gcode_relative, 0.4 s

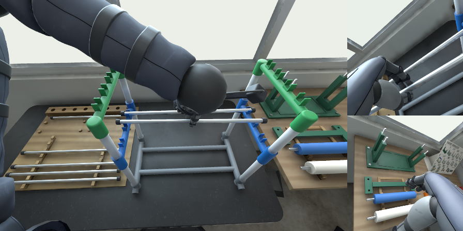R 381 -440 343, 0 0 -100, 88 -48 0, 96, tips 15 -12 123, 21 106 124, 4 106 125, -13 107 122, -28 104 102. L 403 -19 280, 0 -1 -100, -99 -13 0, 7, tips 15 -36 124, 24 -57 125, 6 -58 125, -10 -43 56, -22 -42 51. Base. Head 6 49. Camera 128 7 610, 66 6 -75, 10 -100 0

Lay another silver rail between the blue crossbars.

T2 G91 G1 X-0.3 Y-0.5 Z-14.0 A0.0 B0.0 C0.0 S0.0
